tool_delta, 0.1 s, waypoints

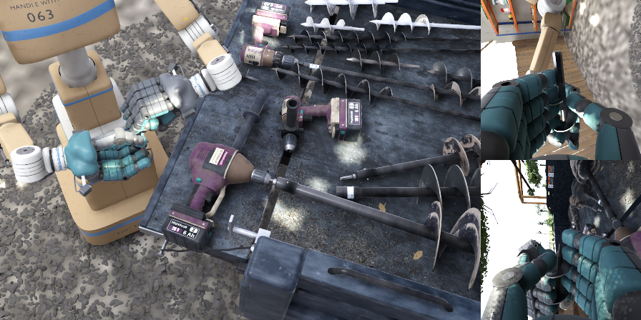R -237 1152 715, 95 14 28, -12 99 -6, 7, tips 0 -20 180, 43 12 184, 14 12 184, -14 12 184, -43 12 184. L -247 1144 792, -87 32 -37, 33 94 4, 10, tips 0 23 179, 43 -13 183, 14 -13 183, -14 -13 183, -43 -13 183. Camera 1581, 2 86 51, 100 -2 0

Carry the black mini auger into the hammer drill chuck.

R500499500501500499493t500518492i500492497m500492497r500492497l500492497 L499502500500500500507t500505500i500495499m500495499r500495499l500495499
